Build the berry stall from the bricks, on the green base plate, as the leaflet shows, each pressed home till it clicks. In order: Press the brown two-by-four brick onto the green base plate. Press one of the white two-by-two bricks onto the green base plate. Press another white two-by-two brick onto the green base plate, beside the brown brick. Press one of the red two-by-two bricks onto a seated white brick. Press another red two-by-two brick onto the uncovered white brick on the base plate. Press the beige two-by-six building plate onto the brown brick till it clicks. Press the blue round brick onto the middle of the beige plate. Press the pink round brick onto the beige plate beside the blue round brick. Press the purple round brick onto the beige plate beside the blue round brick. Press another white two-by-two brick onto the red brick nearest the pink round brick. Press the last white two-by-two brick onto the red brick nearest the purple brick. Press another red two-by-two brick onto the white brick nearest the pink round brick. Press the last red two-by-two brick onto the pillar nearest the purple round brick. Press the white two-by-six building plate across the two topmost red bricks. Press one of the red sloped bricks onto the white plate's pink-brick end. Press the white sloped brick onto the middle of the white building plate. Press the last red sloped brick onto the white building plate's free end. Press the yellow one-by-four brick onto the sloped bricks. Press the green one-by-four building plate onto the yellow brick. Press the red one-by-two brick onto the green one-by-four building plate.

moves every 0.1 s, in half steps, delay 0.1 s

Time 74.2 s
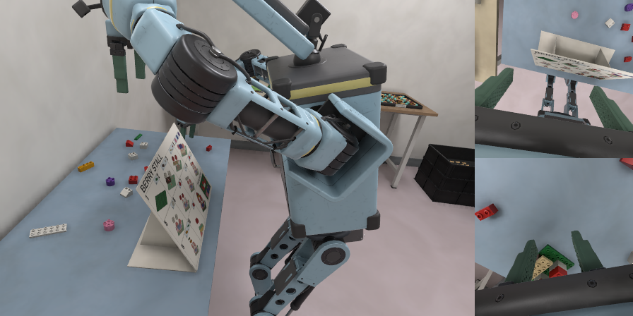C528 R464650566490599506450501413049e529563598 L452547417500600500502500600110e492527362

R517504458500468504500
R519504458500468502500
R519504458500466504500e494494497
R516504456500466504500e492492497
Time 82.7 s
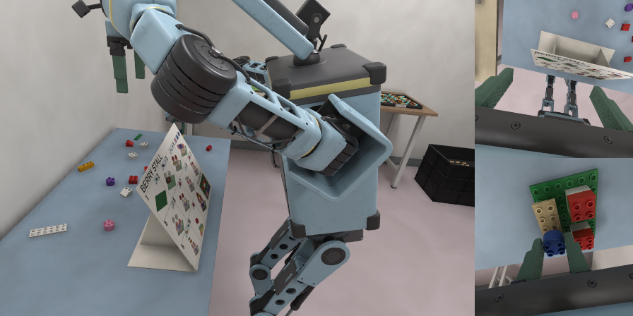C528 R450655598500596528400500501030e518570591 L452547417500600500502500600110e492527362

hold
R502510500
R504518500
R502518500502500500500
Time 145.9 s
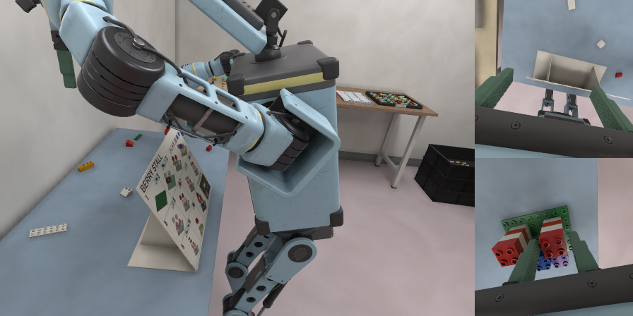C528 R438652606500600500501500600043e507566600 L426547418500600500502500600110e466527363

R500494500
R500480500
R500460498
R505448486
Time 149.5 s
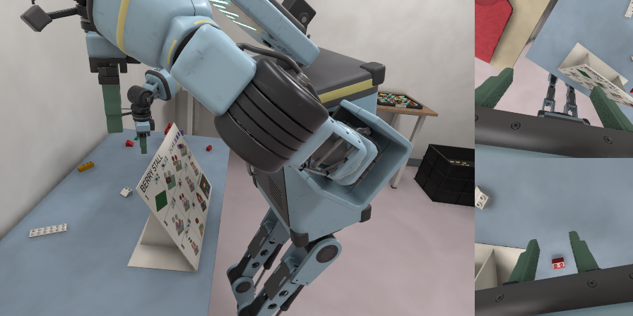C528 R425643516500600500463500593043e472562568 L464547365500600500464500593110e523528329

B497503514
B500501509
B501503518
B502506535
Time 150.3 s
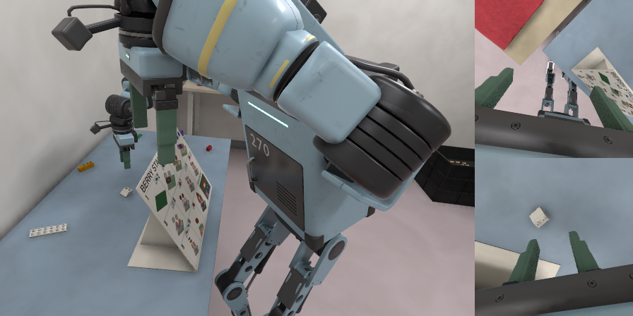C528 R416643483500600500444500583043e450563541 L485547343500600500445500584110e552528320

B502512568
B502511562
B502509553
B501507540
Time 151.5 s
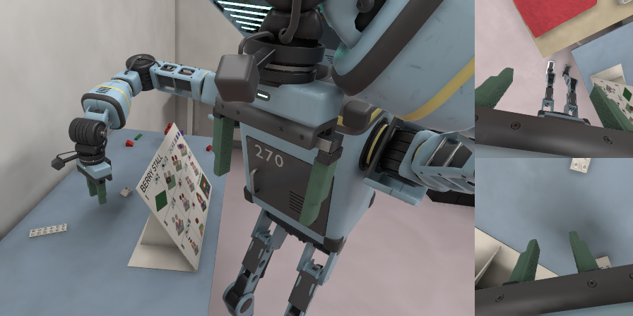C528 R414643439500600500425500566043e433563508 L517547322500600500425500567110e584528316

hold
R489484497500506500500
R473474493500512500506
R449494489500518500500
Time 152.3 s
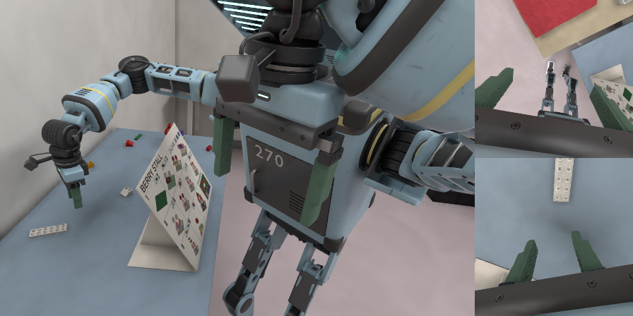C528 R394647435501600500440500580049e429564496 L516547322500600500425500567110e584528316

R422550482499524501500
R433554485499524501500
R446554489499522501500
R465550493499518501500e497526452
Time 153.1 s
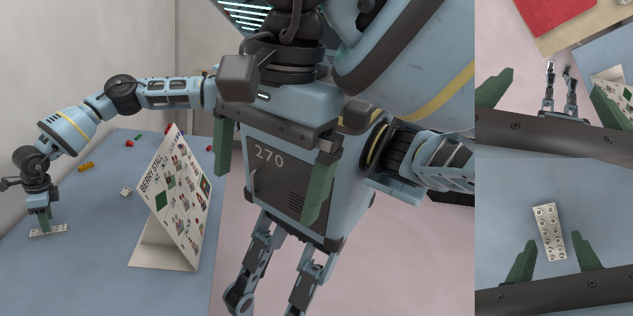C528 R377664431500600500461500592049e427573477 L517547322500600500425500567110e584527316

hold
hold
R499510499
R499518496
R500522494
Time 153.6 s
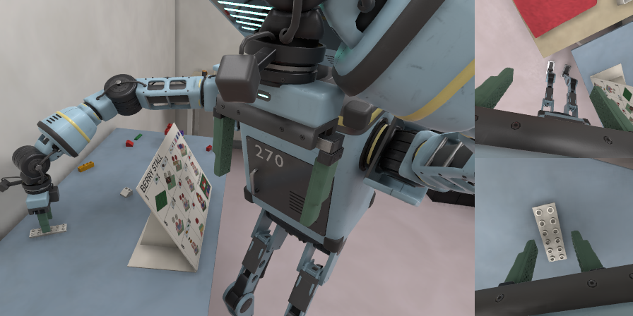C528 R377665431500600500461500592049e427575476 L517547322500600500425500567110e584528316

R500522497
R500516500
R500508500
R500504500
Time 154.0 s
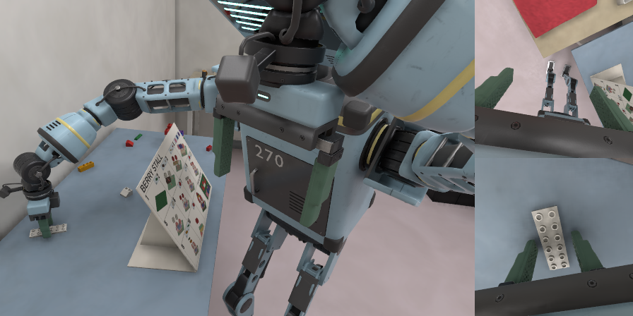C528 R377669430500600500461500592049e427577475 L517547322500600500425500567110e584528316

hold
hold
R500500500500500500460
R500500500500500500460
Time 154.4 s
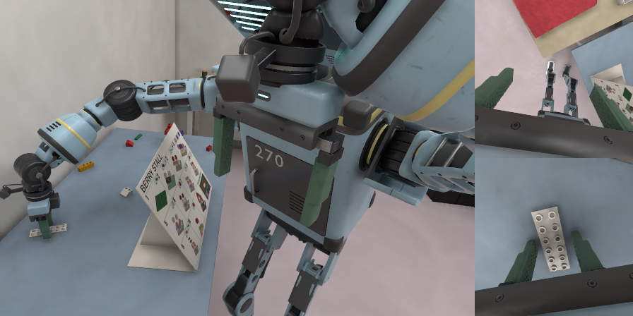C528 R377669430500600500461500592047e427577475 L517547322500600500425500567110e584528316

R500500500500500500460
R500500500500500500468
hold
hold
R500488500
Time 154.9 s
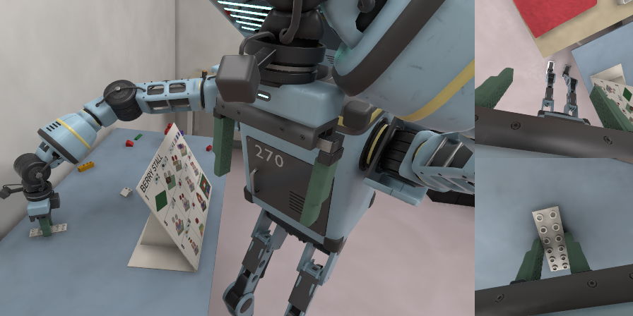C528 R377669430500600500461500592030e427577474 L517547322500600500425500567110e584528316

R501478496
R511478472
R521486445
R528488423
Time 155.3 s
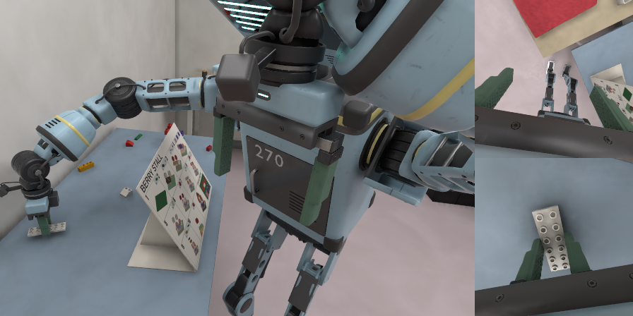C528 R379665424500600500461500592030e427575472 L517547322500600500425500567110e584527316

R532486413
R535484411
R533484412
R533486412
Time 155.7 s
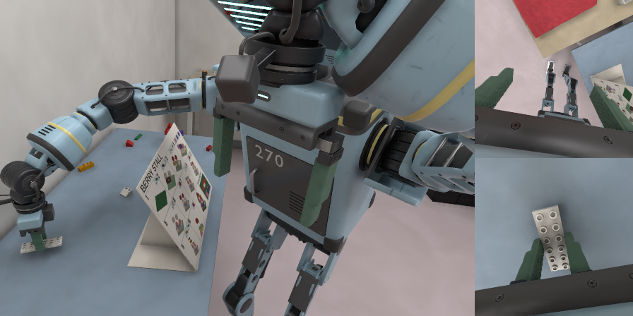C528 R386662405500600500461500592030e428574460 L517547322500600500425500567110e584528316

R533486412
R533486412
R532486413
R530486418
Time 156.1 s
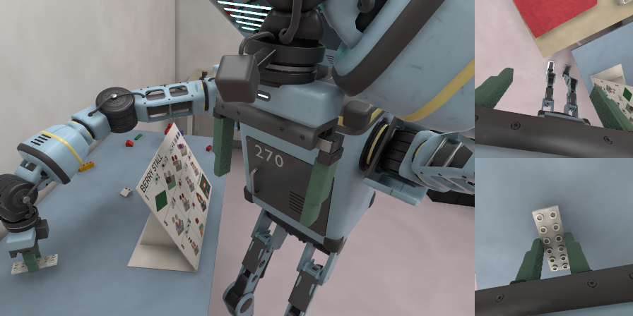C528 R393659386500600500461500592030e433576445 L517547322500600500425500567110e584527316

R529488428
R524490442
R517494457
R508498477497500500500
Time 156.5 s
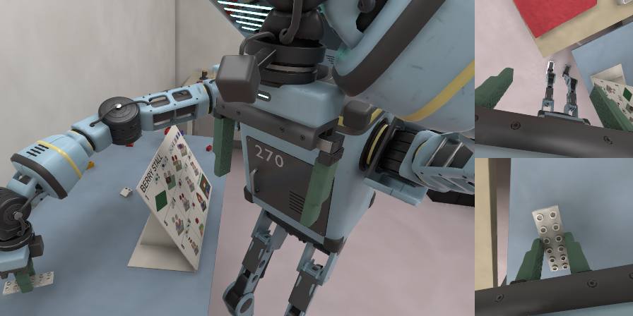C528 R398657372500600500461500592030e439577433 L517547322500600500425500567110e584527316

R501500493
hold
hold
B500500499
B498497492
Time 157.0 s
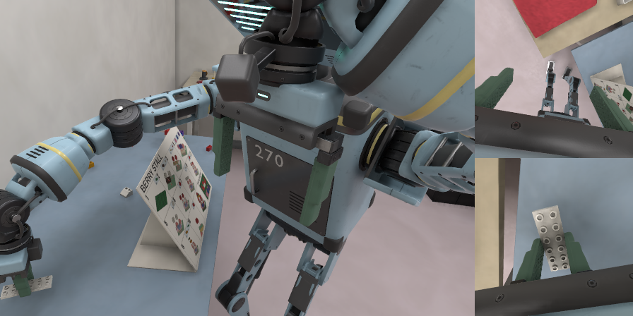C528 R398657371500600499461501592030e439577432 L516547322500600500425500567110e584528316

B495492480
R499500504 B490487466
B486482453
B484478442
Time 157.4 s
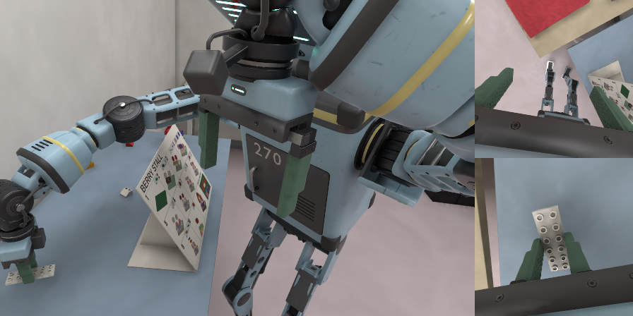C528 R393657389500600500468500595030e438577451 L507548330500600500431500572110e571528321

B482476434
B480474430
B479474428
B479474429
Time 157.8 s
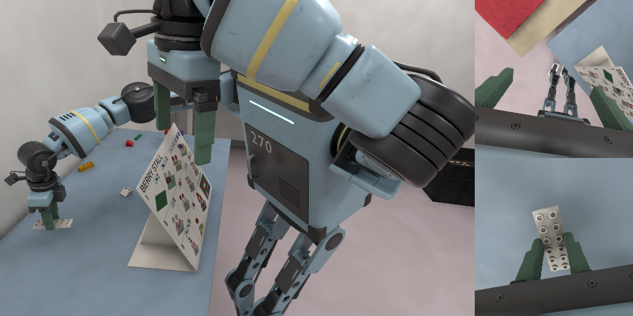C528 R384657438500600499488501599030e441577490 L484548357500600500447500585110e544528336

B481476434
B484479441
R501500496503500499500 B487482451
B490486463
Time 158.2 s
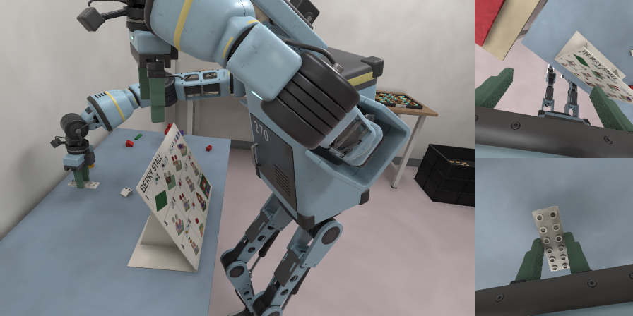C528 R386657485500600499508501600030e451577523 L469547387500600500464500593110e524527353

B493491477
B497496490
B501497492
B503493481
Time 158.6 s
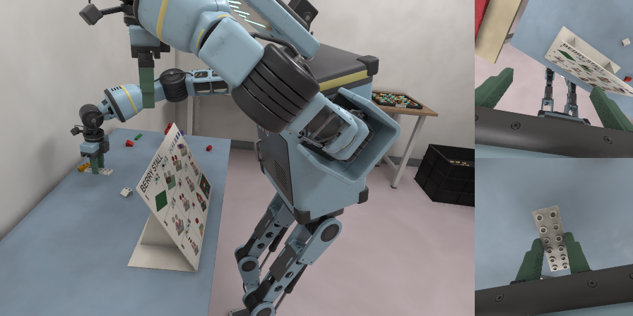C528 R389657500500600500514500599030e455577531 L465547397500600500470500595110e519527358

B504486466
B504479453
B505474443
B505471435
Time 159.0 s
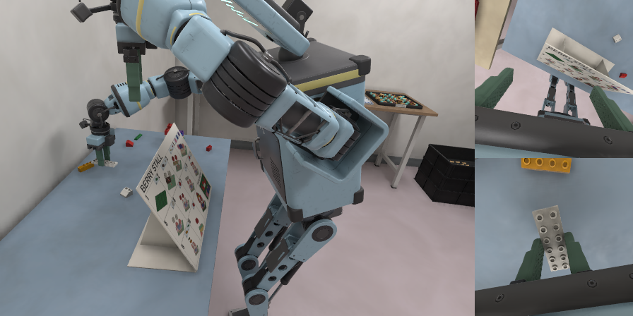C528 R389657525500600500525500597030e460577553 L453547414500600500481500598110e500528372

B505469429
B506468427
B506469428
B506470432
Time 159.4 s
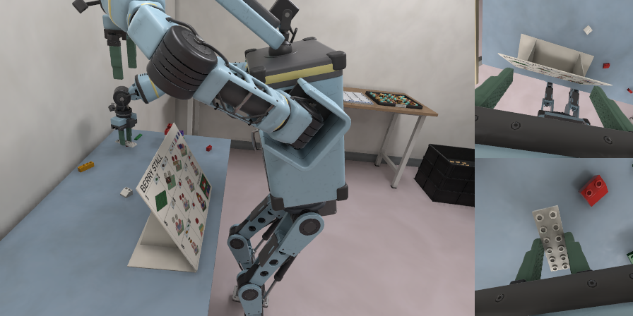C528 R399657574500600500545500589030e474577586 L437547452500600500502500600110e474527401

B505473439
B504477448
B503483458
B503488471
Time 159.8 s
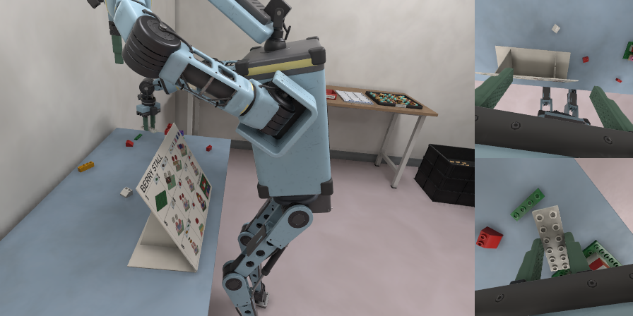C528 R415657613500600500560500580030e489577609 L431547486500600500520500598110e459527426

B502494486
hold
hold
hold
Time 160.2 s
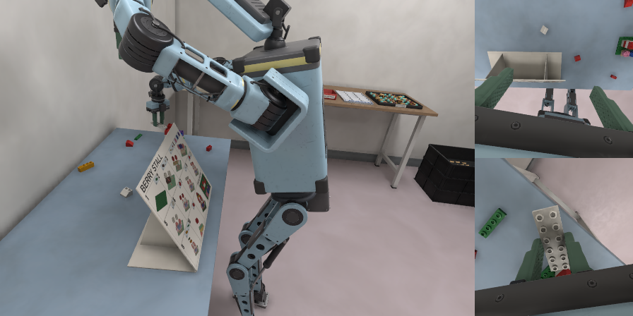C528 R419657620500600500564500577030e491577612 L430547492500600500524500597110e457527430

hold
hold
hold
hold
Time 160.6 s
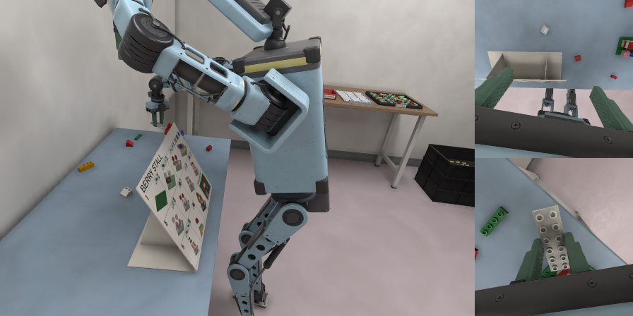C528 R419657620500600500563500577030e491577612 L430547492500600500524500597110e457528430

R500496500500502500500
R500484500500510500500
R502470499500518500500
R507452496500528500500
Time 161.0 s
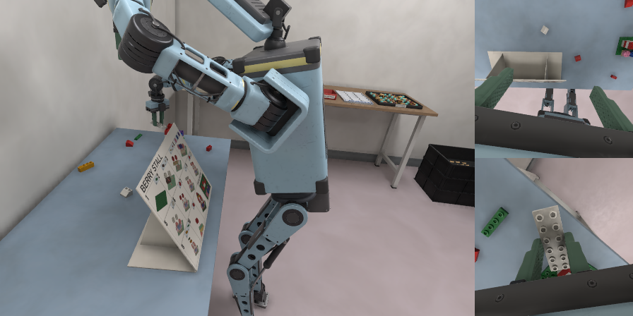C528 R419654620500600500567500574030e492575613 L430547492500600500524500597110e457528430

R511442488500536500500
R520444477500538500500
R533454464499536498500
R542466453497536499500
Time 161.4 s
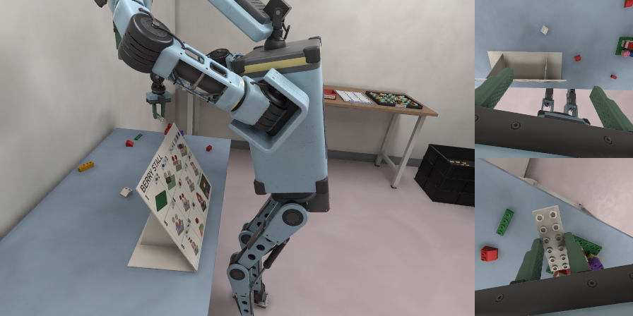C528 R422643616500600501584500554030e497565621 L430547492500600500524500597110e457528430

R546478448498538501500
R546484448500538500500
R544488448499538498500
R539504456499538498500
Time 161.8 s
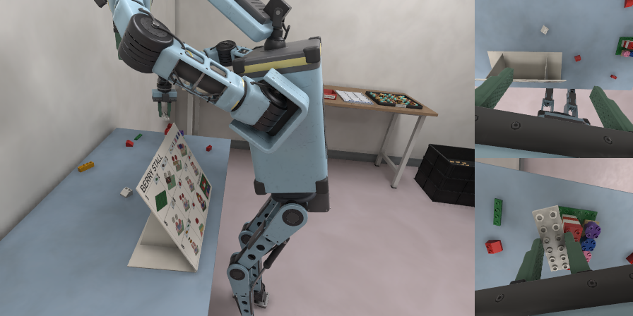C528 R432638605499600501596500528030e502558627 L430547492500600500524500597110e457528430

R529518466497538499500
R517526480498532501500
R508526491500524500500
R503516497500514500500
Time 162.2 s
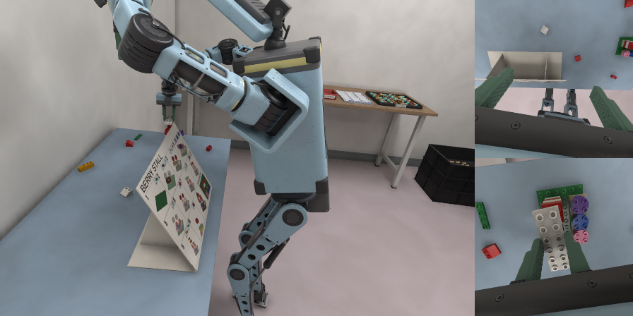C528 R437642598500600500600500503030e502559628 L430547492500600500524500597110e457528430

hold
hold
hold
hold
R501508502502500499500e494496494
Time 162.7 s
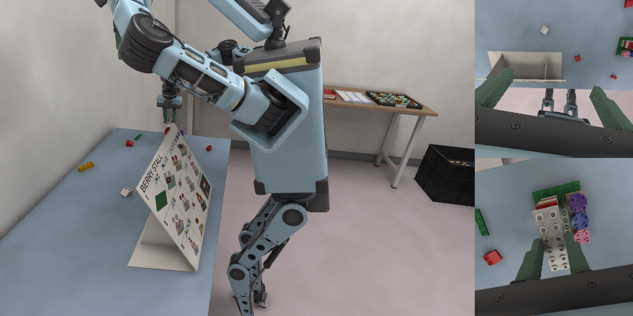C528 R438643598500600500600500499030e502559628 L430547492500600500524500597110e457527430

R501514502
R500516500
R500518500
R498516501
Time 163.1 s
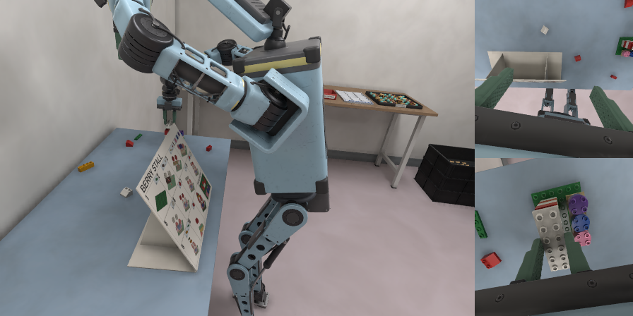C528 R438646598500600501600500499030e501560627 L430547492500600500524500597110e457528430

R498512501
R500510500
R502510499
hold
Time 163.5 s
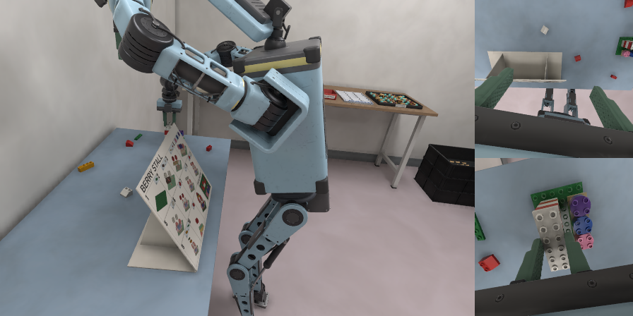C528 R438648599500600501600500499030e501561626 L430547492500600500524500597110e457527430

R502510499501500497500
hold
hold
R502508499
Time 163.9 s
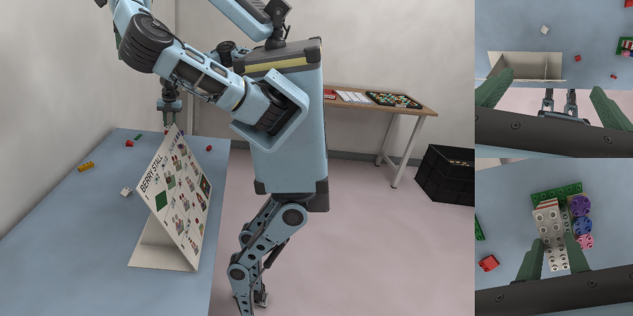C528 R438648599500600501600500499030e501561626 L430547492500600500524500597110e457528430

R502504499
R501504497
R501502497
R503502497
R503504497
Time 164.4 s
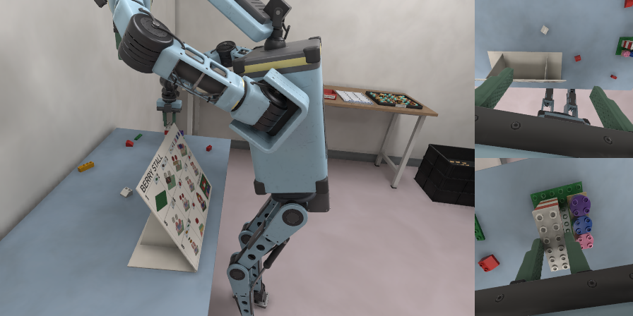C528 R438648598501600501600499499030e501561626 L430547492500600500524500597110e457528430

R501506497
R502508499
hold
R502508499
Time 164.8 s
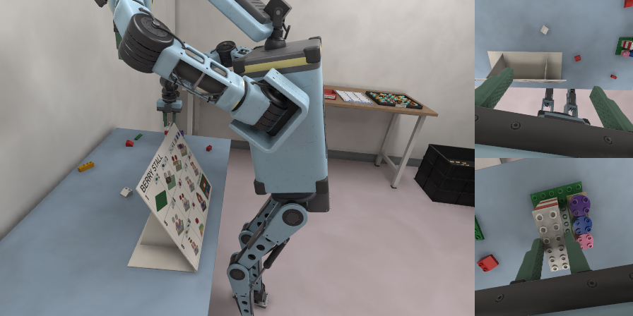C528 R438648598500600501600500499030e501561626 L430547492500600500524500597110e457527430

hold
hold
R502504499
R502500499500500500513
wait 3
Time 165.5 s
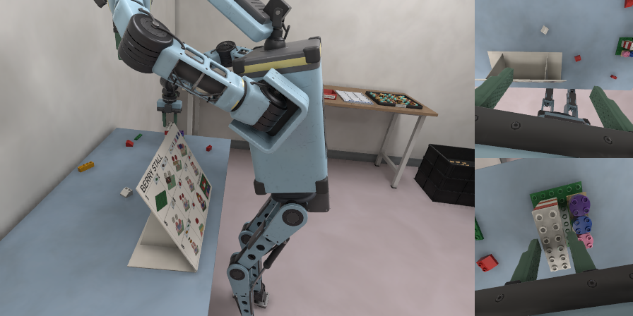C528 R438648598500600501600500499043e501561626 L430547492500600500524500597110e457527430

R500498500
R500486500
R498476501500500500469
R498482501
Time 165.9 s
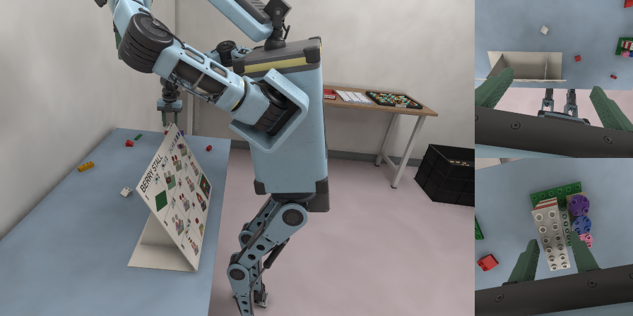C528 R438646598500600501600500499041e501559627 L430547492500600500524500597110e457527430

R500494500
hold
hold
R500506500
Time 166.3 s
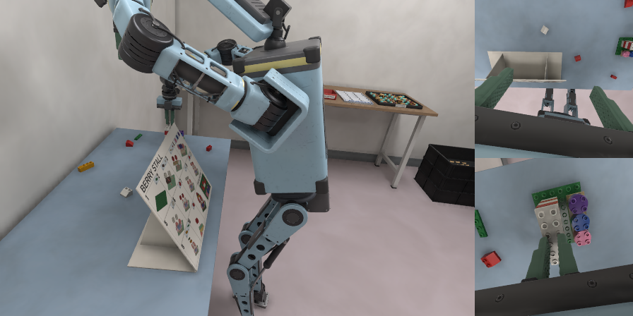C528 R438644598500600501600500499012e501559627 L430547492500600500524500597110e457527430

R500512500
R502518499
R500520500
R500526500
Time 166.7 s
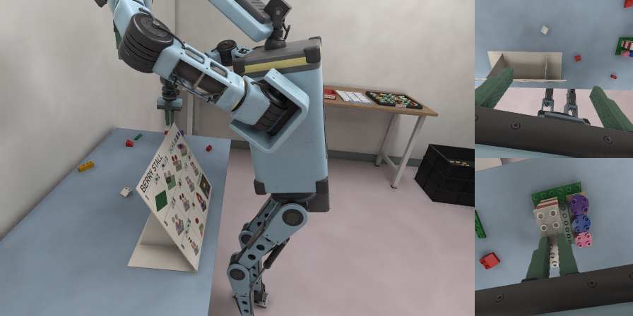C528 R438646598500600501600500499012e501560626 L431547492500600500524500597110e457527430

R500530500
R500528500
hold
hold
hold
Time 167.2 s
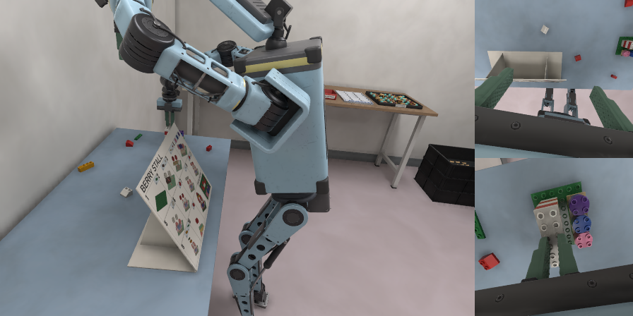C528 R438646598500600501600500499013e501561626 L431548492500600500524500597110e457528430

R500514500
R500500500
R500488500
R501476496
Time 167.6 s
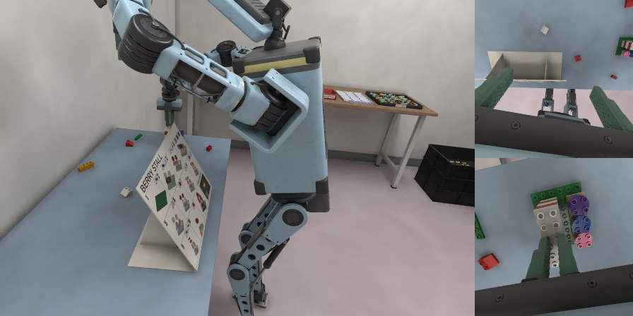C528 R438646598501600501600499499012e501560627 L430548492500600500524500597110e457528430

R507464477500496500500
R516466451500492500537
R521486426500490500500
R523506409500488500500e476490472
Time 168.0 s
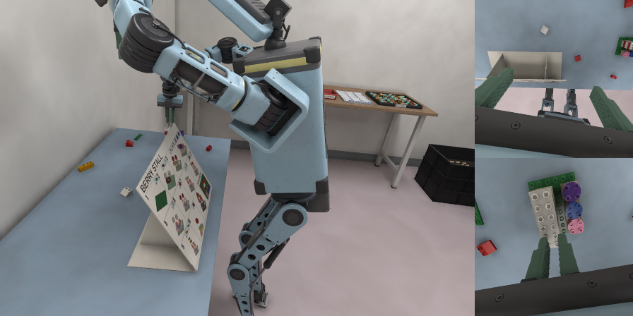C528 R441640588500600501600500504028e500556625 L430547492500600500524500597110e457527430

R526518404500488500500e470498464
R526522404498488501500e468504460
R526524404497488499500
R528526403499486498500
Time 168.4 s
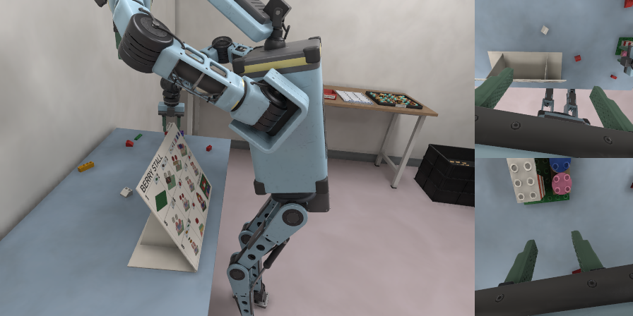C528 R446644567500600501599500513049e494556616 L430547492500600500524500597110e457527430

R528526403500486500500
R526526404498488501500
R526526404498488501500
R525526406498486501500
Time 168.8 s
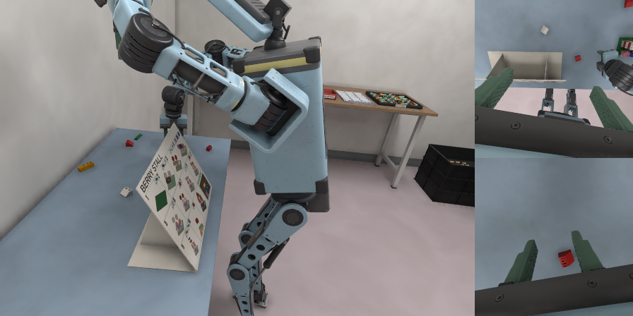C528 R451649546500600501597500523049e486560604 L430547492500600500524500597110e457527430

R523534413500486500500
R521540426500488500500e478526438
R515542449499490498500e485524454
R508538472498492501500
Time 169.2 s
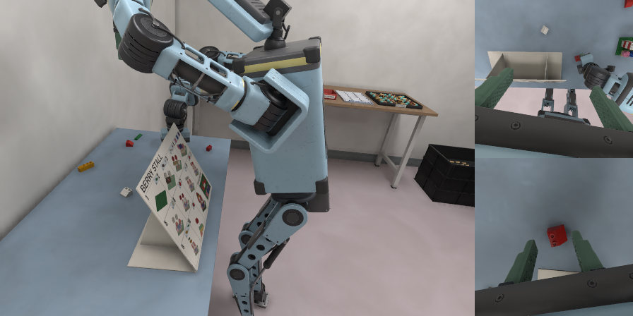C528 R456657530500600501595500532049e482565591 L430547492500600500524500597110e457528430

R503524489498496501500
R501508497
R500500500
hold
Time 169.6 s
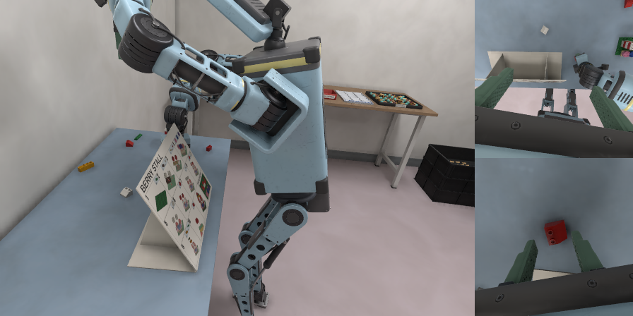C528 R456661528500600500594500533049e481568590 L430547492500600500524500597110e457528430

R500504500
R503520503
R506536506
R506538505
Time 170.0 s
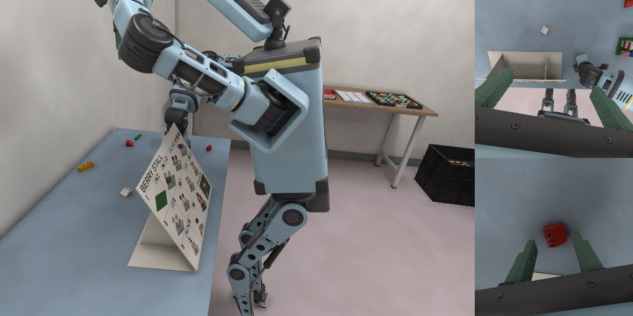C528 R457665529500600500594500533049e481570590 L430547492500600500524500597110e457528430

R501530502
R500520500
R500510500
hold
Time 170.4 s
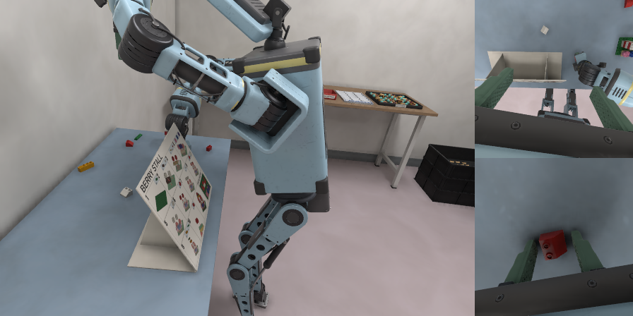C528 R457669529500600500594500533049e481573589 L430547492500600500524500597110e457528430

hold
R500500500500500500460
R500500500500500500460
R500500500500500500460
R500500500500500500466
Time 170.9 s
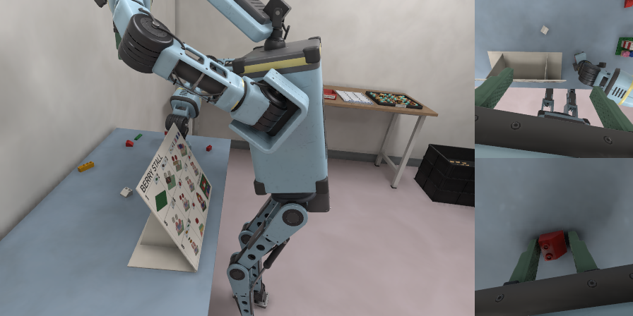C528 R457669529500600500594500533031e481573589 L430547492500600500524500597110e457528430

hold
hold
R500490500
R499474503
R493454519500504500500
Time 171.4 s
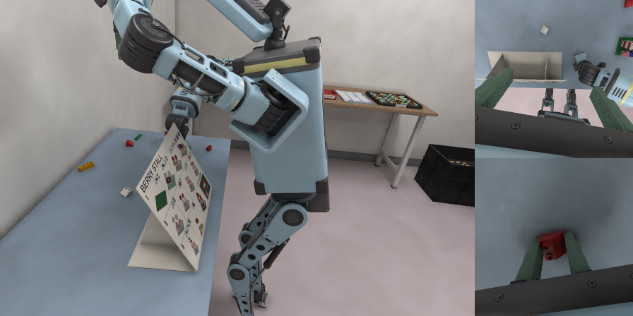C528 R457668529500600500594500533031e481572590 L430547492500600500524500597110e457528430

R487442540500508500500
R479442565500512500500
R473450586499514498500e524460564
R470458596501514497500
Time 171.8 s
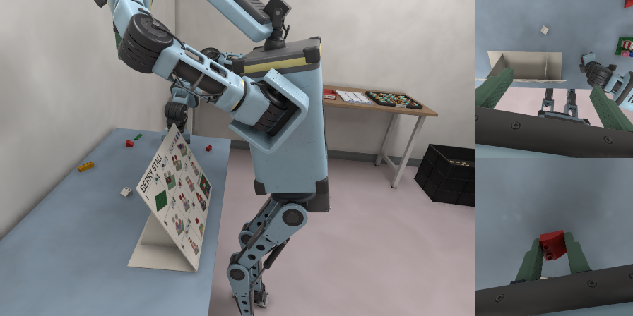C528 R453656540500600500596501527030e485563602 L430547492500600500524500597110e457528430

R468462598502514499500
R470466598500514500500
R468464598500516500500
R468464598500516500500
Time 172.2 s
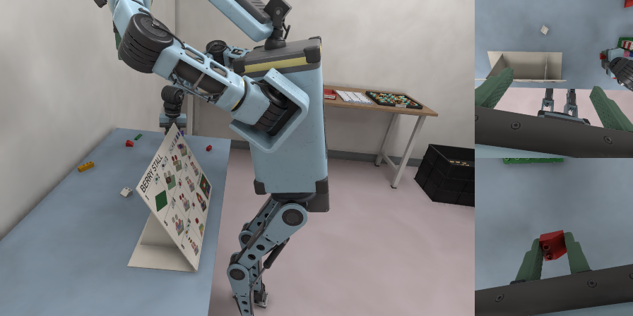C528 R447647562500600500599500516030e493558615 L430548492500600500524500597110e457527430

R468464598501514502500
R470472596502514499500
R472484589502514499500
R477506566500512500500
